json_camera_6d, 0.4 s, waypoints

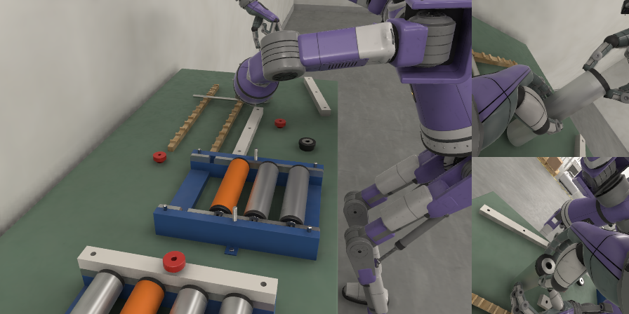R 101 -374 1321, -2 94 35, 98 9 -18, 39, tips 16 20 124, 26 73 125, 6 74 125, -10 43 56. L 94 -278 1354, 67 -23 70, 74 28 -61, 42, tips 15 -18 125, 21 -75 125, 4 -75 125, -12 -75 121. Base. Camera 1345, 1 -86 -51
{"right": {"position": [0.101, -0.374, 1.321], "rotation": [0.202, -0.341, 0.918, 0.979, 0.090, -0.182], "gripper": 0.039, "thumb": [0.016, 0.020, 0.124], "index": [0.026, 0.073, 0.125], "middle": [0.006, 0.074, 0.125], "ring": [-0.010, 0.043, 0.056]}, "left": {"position": [0.094, -0.278, 1.354], "rotation": [0.051, -0.931, -0.361, 0.738, 0.279, -0.614], "gripper": 0.042, "thumb": [0.015, -0.018, 0.125], "index": [0.021, -0.075, 0.125], "middle": [0.004, -0.075, 0.125], "ring": [-0.012, -0.075, 0.121]}, "base": [0.000, 0.000, 0.000]}

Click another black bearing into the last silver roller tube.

{"right": {"position": [0.101, -0.375, 1.321], "rotation": [0.209, -0.342, 0.916, 0.977, 0.100, -0.186], "gripper": 0.045, "thumb": [0.016, 0.017, 0.125], "index": [0.026, 0.077, 0.126], "middle": [0.006, 0.077, 0.125], "ring": [-0.010, 0.043, 0.056]}, "left": {"position": [0.094, -0.277, 1.354], "rotation": [0.043, -0.936, -0.350, 0.743, 0.264, -0.615], "gripper": 0.027, "thumb": [0.015, -0.041, 0.119], "index": [0.020, -0.062, 0.123], "middle": [0.004, -0.067, 0.123], "ring": [-0.012, -0.071, 0.122]}, "base": [0.000, 0.000, 0.000]}
